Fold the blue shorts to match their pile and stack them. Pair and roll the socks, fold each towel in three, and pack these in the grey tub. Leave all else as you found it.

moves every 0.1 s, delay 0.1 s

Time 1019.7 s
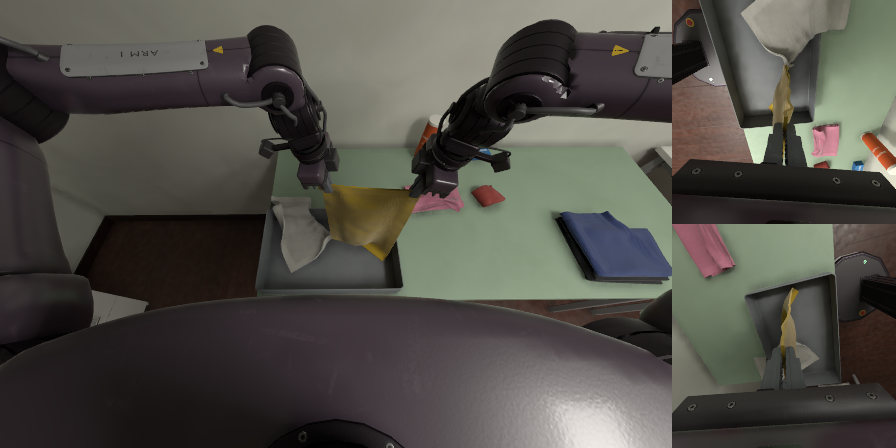C562 R543607327488599511486509401004e610519278 L494612334522597506514491599003e410532304 E500562

hold
R499498498 L500498498
hold
R499499498 L499499498
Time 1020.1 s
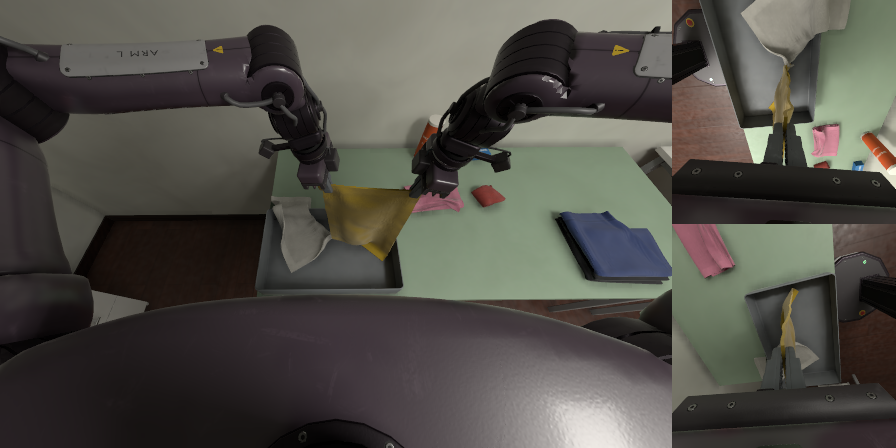C562 R543607327488599511486509401004e611519278 L494612334522597506514491599003e410532305 E500562

hold
hold
hold
hold
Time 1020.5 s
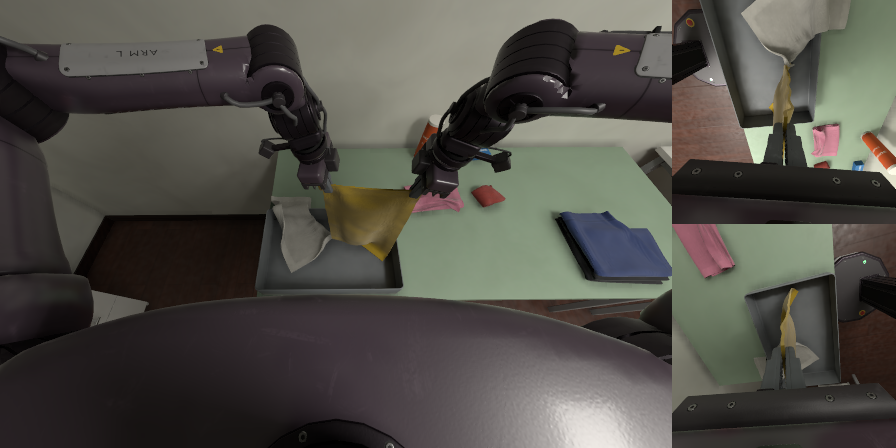C562 R543607327488599511486509401004e611519278 L494612334522597506514491599003e410532305 E500562

hold
hold
hold
hold
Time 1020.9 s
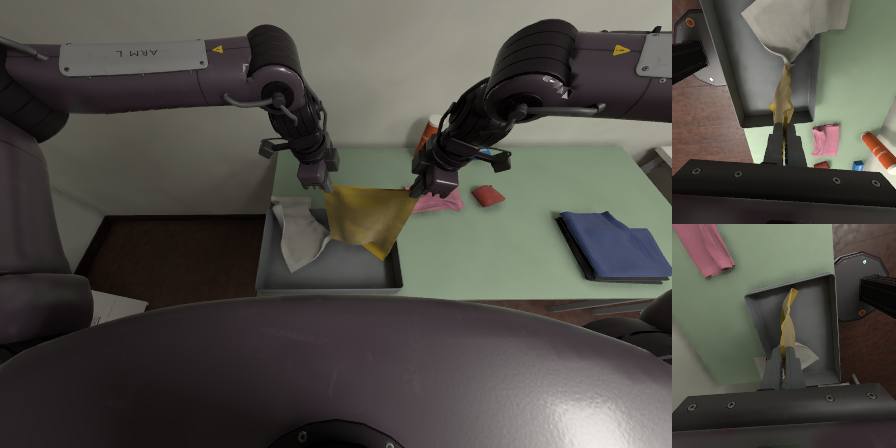C562 R543607327488599511486509401004e611519278 L494612334522597506514491599003e410532305 E500562

hold
hold
hold
hold
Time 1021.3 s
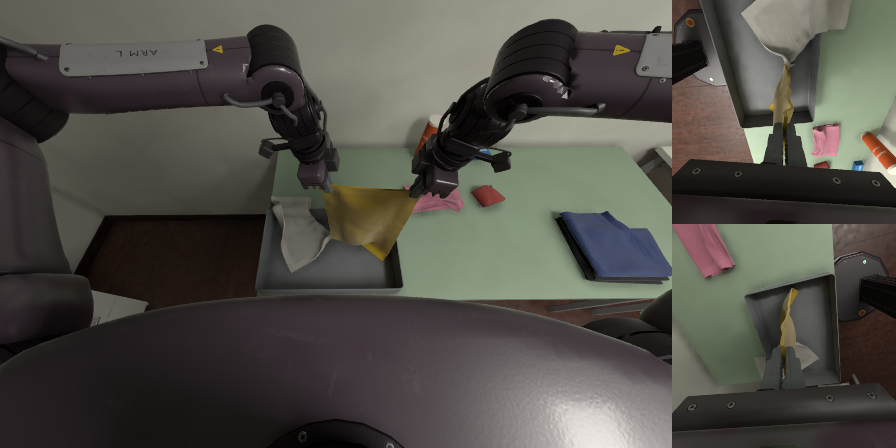C562 R543607327488599511486509401004e611519278 L494612334522597506514491599003e410532305 E500562

hold
hold
hold
hold
R499491500501500499500 L500494499501500499500
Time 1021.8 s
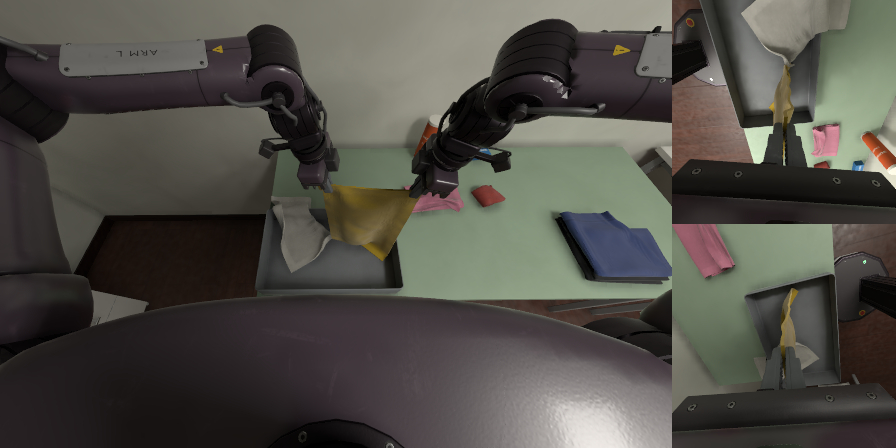C562 R543607327488599511486509401004e611519278 L494612334522597506514491599003e410532305 E500562

R499481501502499498500 L500489500502499498500
R497472503503498497500e492484499 L500484501502498497500
R497467506503498496500e489481500 L500481502503498496500
R496466508503498496500e489482500 L500481503503498496500
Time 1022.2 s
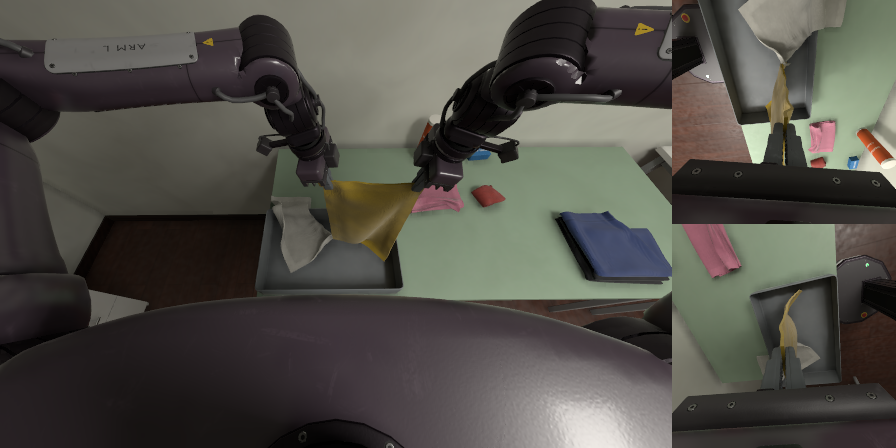C562 R543598328491599514488513402004e608513276 L494607335525596509512488599003e407531303 E500562

R496468510503498497500e489485501 L501482504503498497500
R497472512504497497500e488486502 L501483506504497497500
R498475513504497497500 L502485507504497497500
R499480513503497497500 L502488507504497497500
